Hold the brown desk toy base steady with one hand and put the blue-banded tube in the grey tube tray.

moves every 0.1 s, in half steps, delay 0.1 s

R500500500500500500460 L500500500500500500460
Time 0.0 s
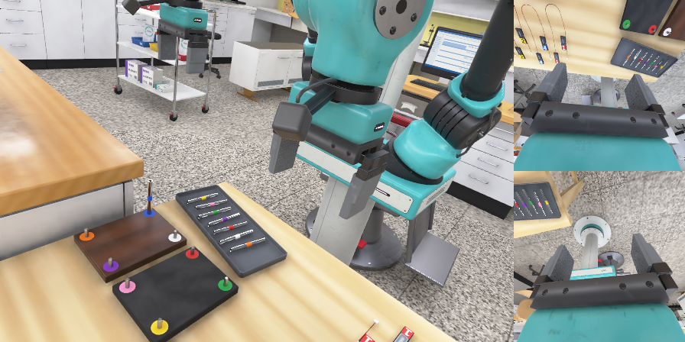C528 R466544433500600501430500572094 L524548335499600500430500571094

R503502488497500501460 L488500502499504502460
R505506472496500505460 L471500504498508506460
R506510451492502510460 L449502504496514511460
R510514431489502513461 L431504507494520515460
R515522418485502516500 L417508508493524519462
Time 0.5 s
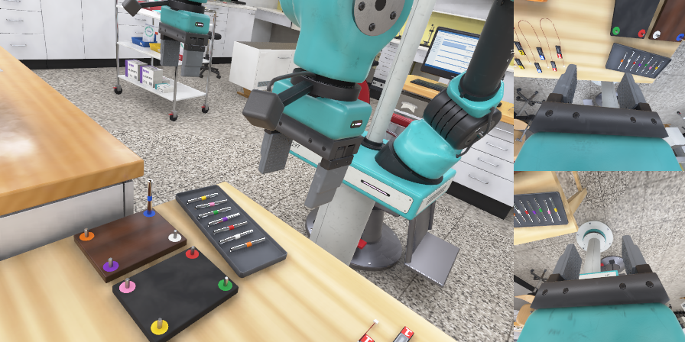C528 R467545425495600496431499572062 L516548336494600498436497577062

R517528414485504518500 L411512508492526520500
R517532412483504517500 L406514510492528520500
R517536412483502517500 L405520512492528520500
R517542414483502517500 L406526510491528522500
R513550417483502517500 L408530509491528522500
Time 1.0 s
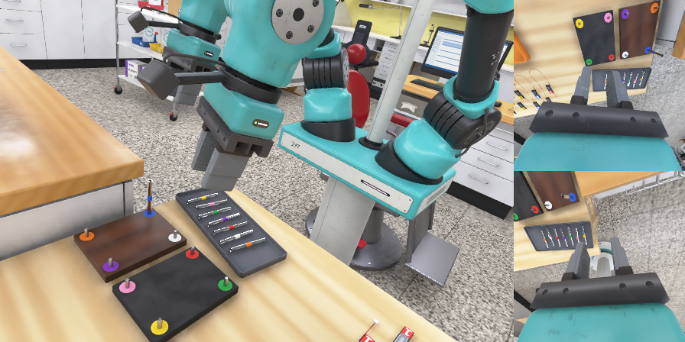C528 R471553402479596483433499574036 L492552338475597495458494591028

R508558424483502517500 L412536511492528520500
R506566429482502519500 L415546509491528522500
R502566445485502518500 L424554509491528522500
R497568458486502514500 L428562508491530522500
R494556472487502510500 L439568508492528520500
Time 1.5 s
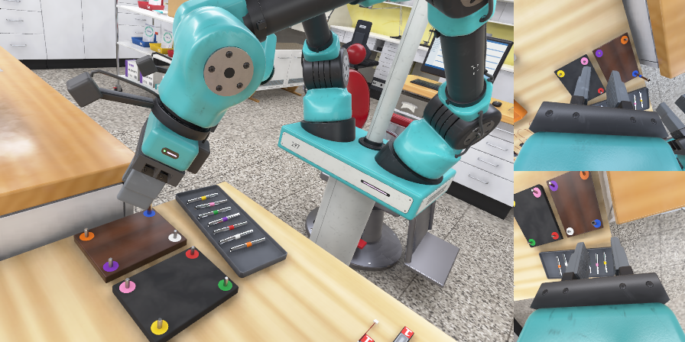C528 R473570384464589471435499576036 L469564341455589497485496599028

R493544484491502507500 L450576506492526520500
R496526494494500504500 L464580503494520515500
L478578502
L488566502
L496548500499500502500
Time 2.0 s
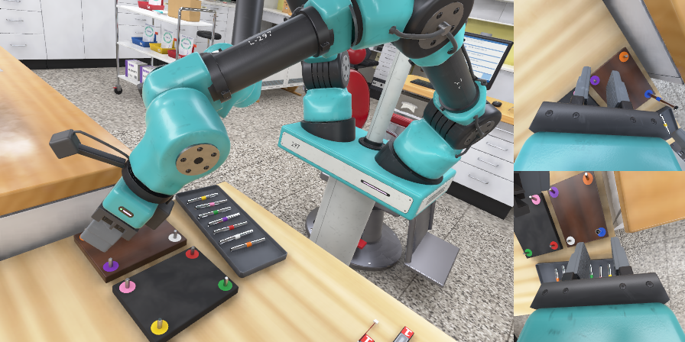C528 R472578381460585466435500576036 L458584342445583501502500600028

L498532499
L500512500
hold
hold
R498502499 L500502500500500500486
R495508496499500502500 L501510498
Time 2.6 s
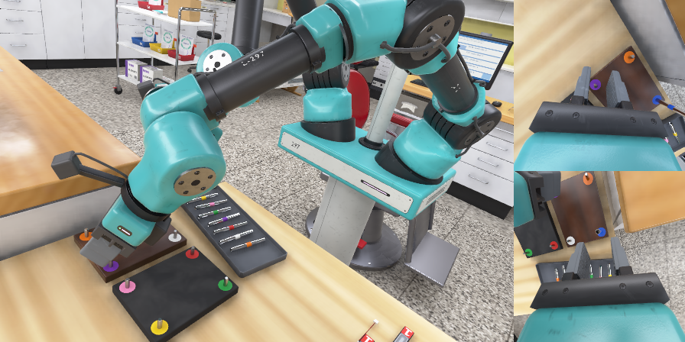C528 R472578381460585466435500576036 L458589342444583501502500600028

R494516493 L499518497
R490524492 L499520497
R487528490 L499516497
R487526490 L501510498
R490522494500500500478 L500506500502500501486
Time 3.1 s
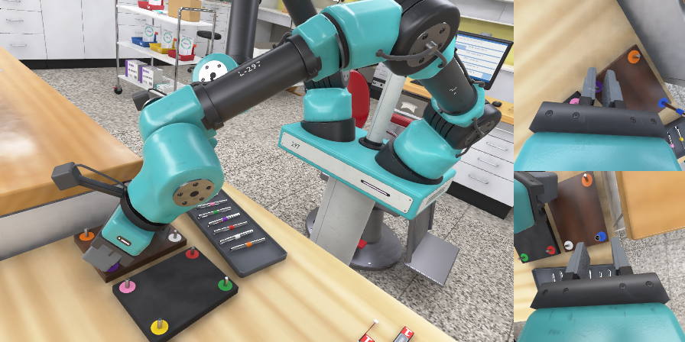C528 R470582379459585466435500576036 L458593342444583501502500600014

R493514495 L500504500
R497508497 L500506500
hold
hold
R500500500500500500486
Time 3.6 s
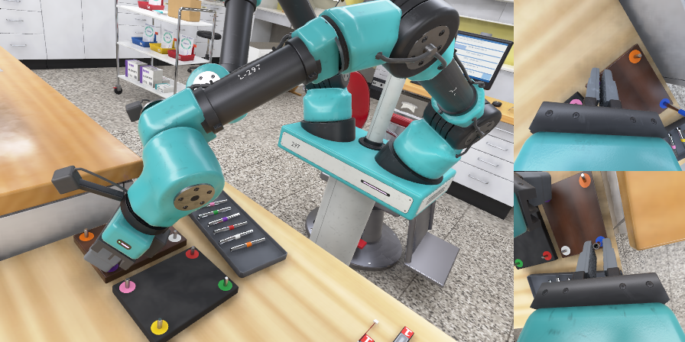C528 R468586378459585466435500576014 L458594342444583501502500600005

hold
hold
hold
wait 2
R500494500
R500486500
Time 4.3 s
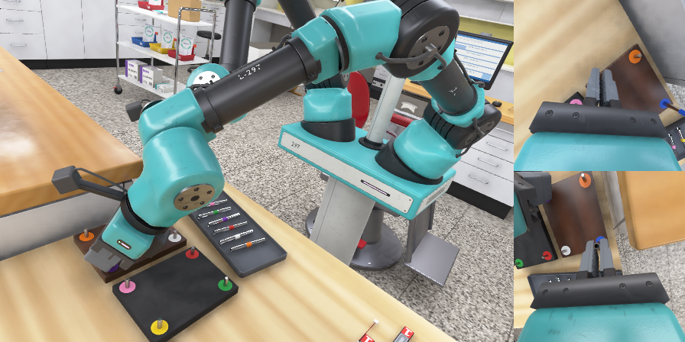C528 R468586378460585466435500576007 L458594342444583501502500600005

R500478500
R500474500
R500474500
R500480500
R500490500
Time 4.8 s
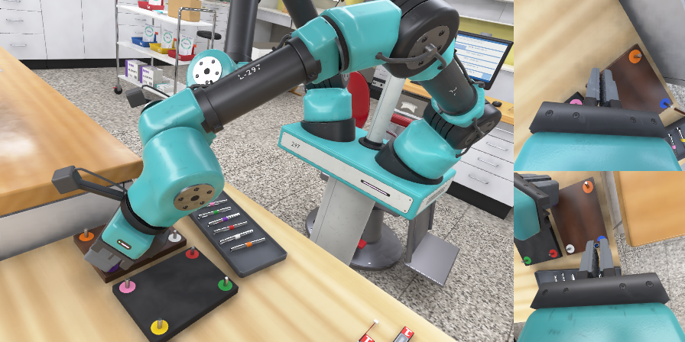C528 R468580378459585466435500576007 L458594342444583501502500600005

hold
hold
R517500511
R534500524
R541500527505494504500
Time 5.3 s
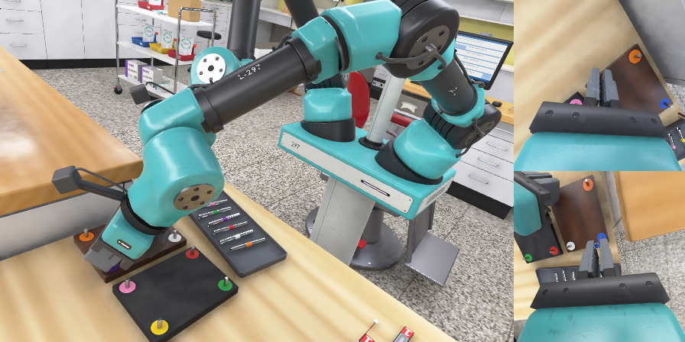C528 R471579379459585466435500576007 L458594342444583501502500600005

R541500522510486508500
R535502516516480513500
R526502510520476514500
R521502506521474517500
R522500504521474517500
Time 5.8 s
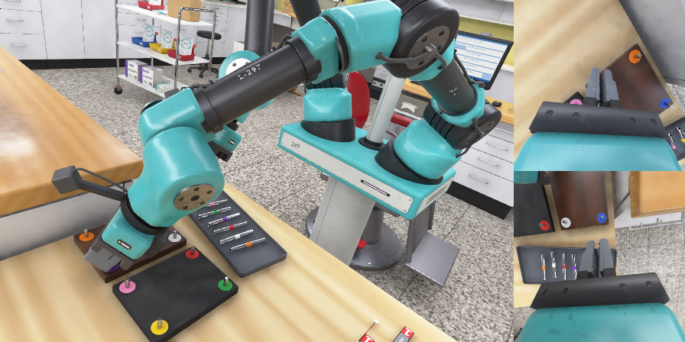C528 R480579384456585469425484564007 L458594342444583501502500600005

R522502504521474517500
R523502502521472517500
R522502500521472517500
R520502499519474516500
R520502497521474517500
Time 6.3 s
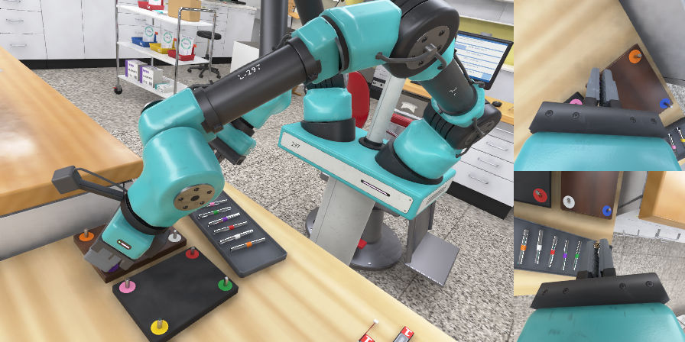C528 R485579385450583474416461537007 L458594342444583501502500600005

R520502497521474517500
R521502495521474517500
R521502495521474517500
R521502495522474515500
R520502493520472514500
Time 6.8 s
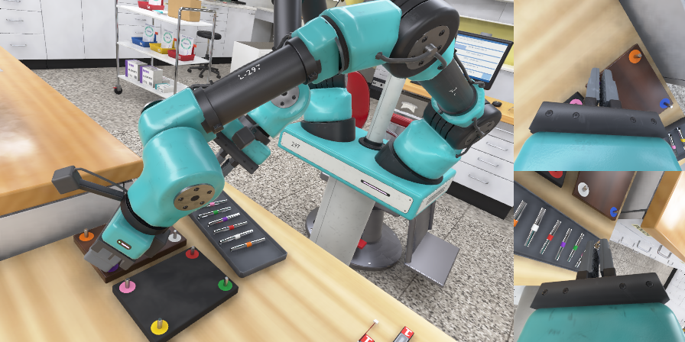C528 R491580384444579477418443507007 L458594342444583501502500600005

R520504493519472516500
R518504492521474517500
R519502490521474517500
R520502488519474516500
R519504490519474516500
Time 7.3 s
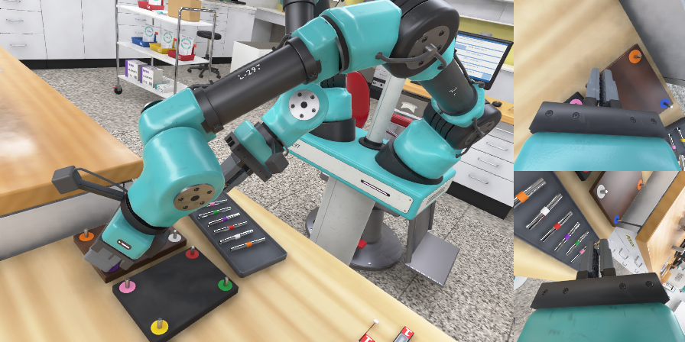C528 R496580381438575477429434475007 L458594342444583501502500600005

R518504488521472517500
R518504488521472517500
R518506488521474517500
R516506487519474516500
R517504485519472516500
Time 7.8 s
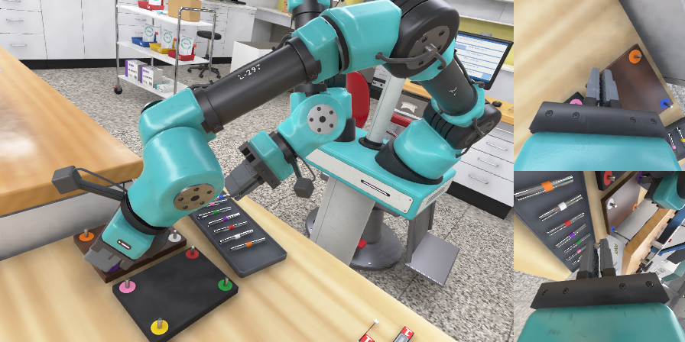C528 R501582378433570475450432446007 L458594342444583501502500600005

R516504487519474516500
R518506488521474517500
R517506485521474517500
R517506485519474516500
R517508485519472516500
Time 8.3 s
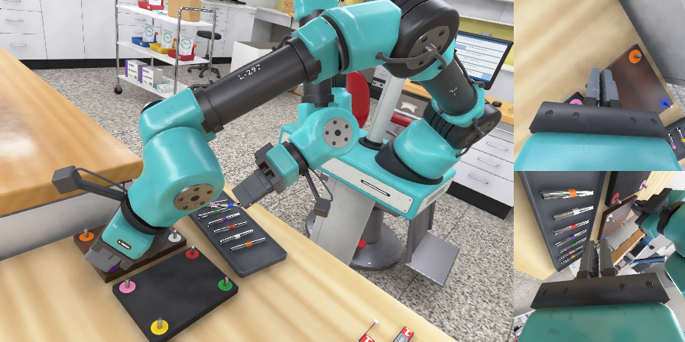C528 R506583374430564470477439424007 L458594342444583501502500600005

R517508485521472517500
R515506484521474517500
R515506484519474516500
R515508484519472516500
R515508484519472516500
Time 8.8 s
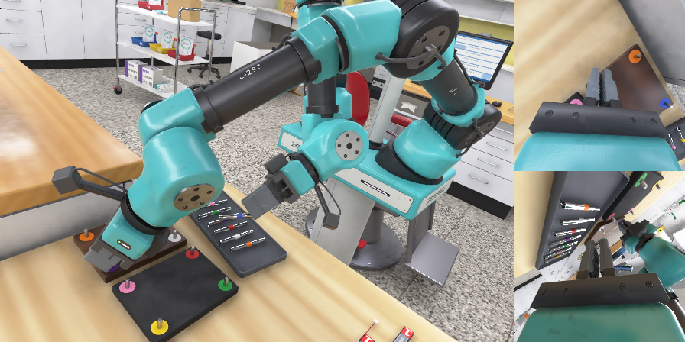C528 R510585370428560464507454411007 L458594342444583501502500600005

R515508484521474517500
R515510484521474517500
R515510484519474516500
R514510486520474514500
R514510486522472515500
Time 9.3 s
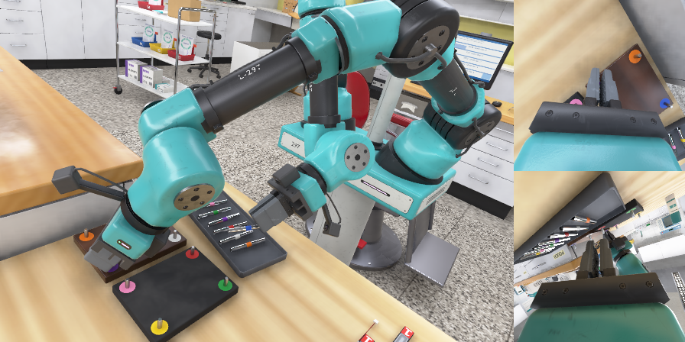C528 R514587366429556457535475410007 L458594342444583501502500600005

R515510484521472517500
R512510485518476515500
R511508487515480512500
R508506490512484509500
R507504494509488506500
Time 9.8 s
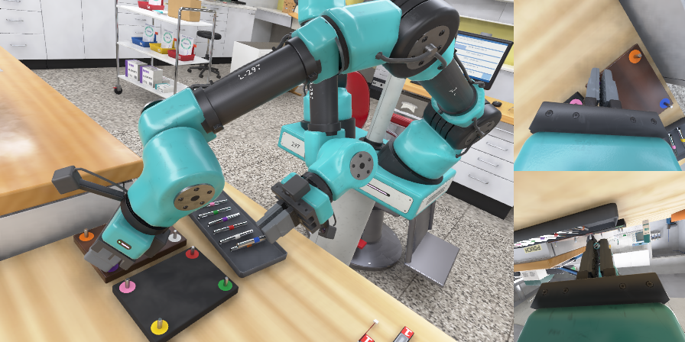C528 R517590362432555451556497418007 L458594342444583501502500600005

hold
R500502500
hold
hold
R501512503501500503500
R503522503
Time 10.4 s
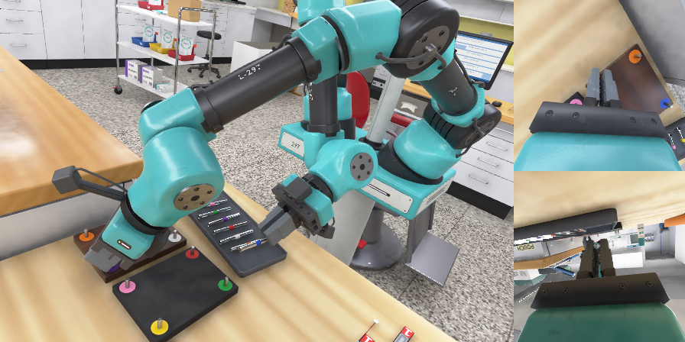C528 R518590362433555450559500420007 L458594342444583501502500600005

R501526503500498500500
R500522500500498500500
R500516500
R500508500500500500510
R500504500500500500508
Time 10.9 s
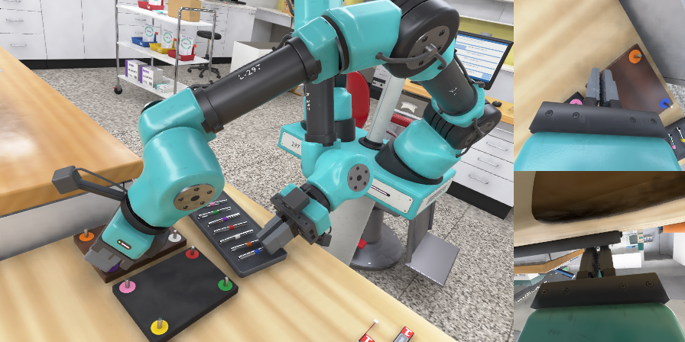C528 R518596362433555450560501420007 L458594342444583501502500600005

hold
hold
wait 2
L500502500
L500500500500500500510
L500500500500500500509
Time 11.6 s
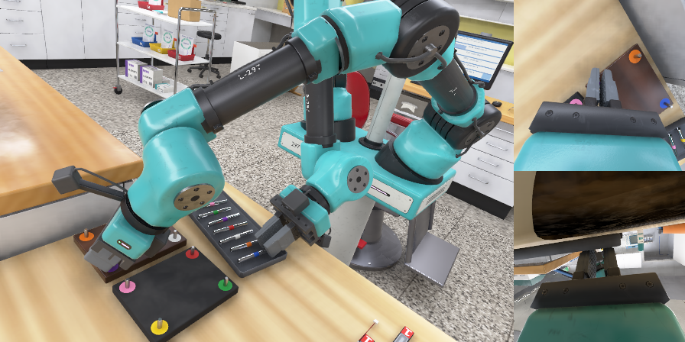C528 R518596362433555450560501420015 L458594342444583501502500600005

hold
hold
R500498500 L500498500
R500486500 L500486500
R499472502 L500470500500500500514
R500452504 L503452499
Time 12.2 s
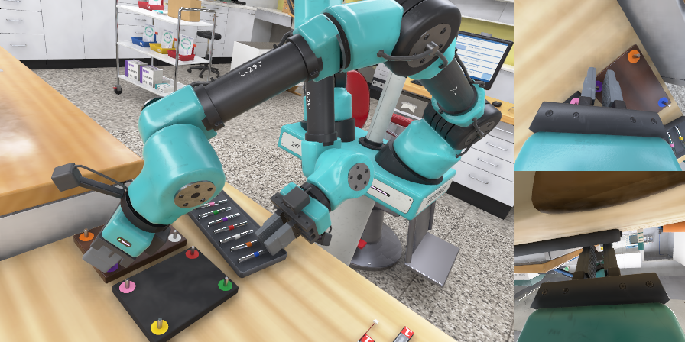C528 R518594362433555450560501420015 L458592342444583501502500600014

R499434508 L507436498
R498424516 L516424498
R495418528 L527418496
R494422536 L537420493
R494434543 L542432493
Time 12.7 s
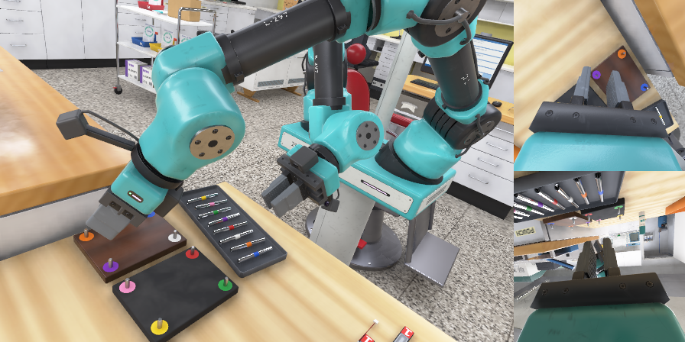C528 R518575367433555450560501420015 L462573341444583501502500600028

R495454539 L539454494
R496470531 L530472495
R496486516 L517488496
R498496506 L507496498
hold
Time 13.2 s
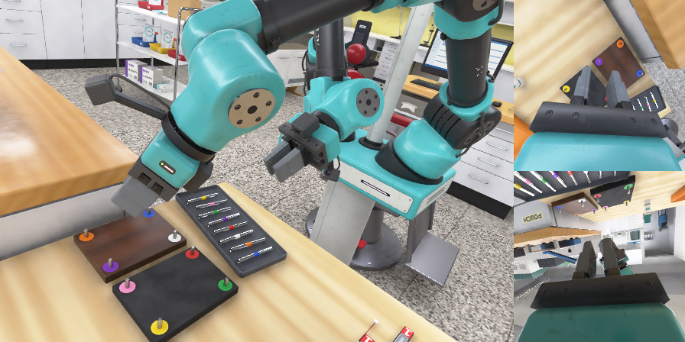C528 R517566375433555450560501420015 L470564340444583501502500600028

hold
hold
hold
hold
hold
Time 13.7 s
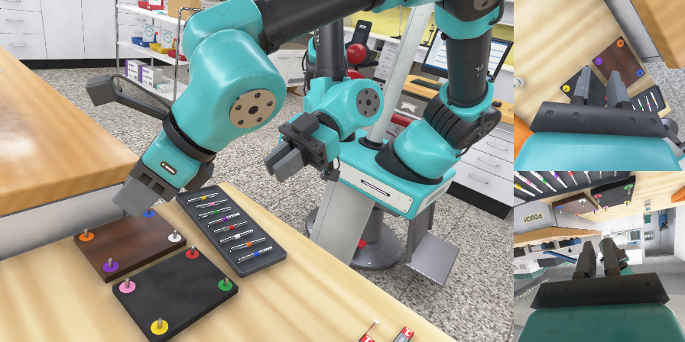C528 R517566375433555450560501420015 L470564340444583501502500600028

hold
hold
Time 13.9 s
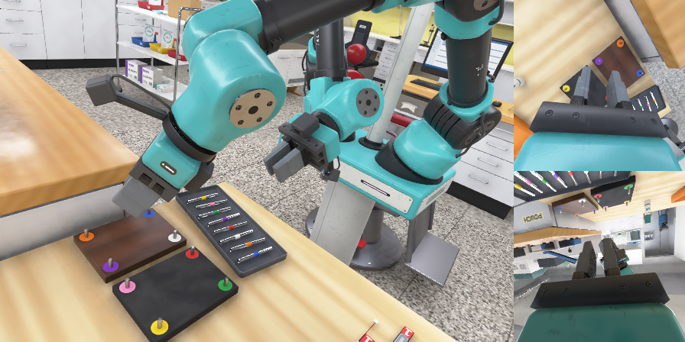C528 R517566375433555450560501420015 L470564340444583501502500600028

hold
hold
hold
hold
hold
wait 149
done
